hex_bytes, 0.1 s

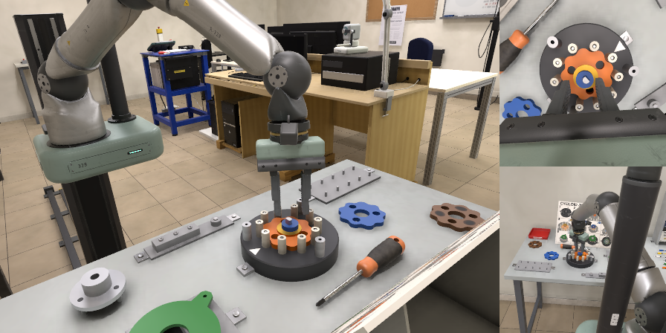R 56 307 510, 0 99 -17, -100 0 1, 37. Base. Camera 389, -2 40 92, 100 6 0

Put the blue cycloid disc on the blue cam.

7A36DC7978428CB75DA1F800800800
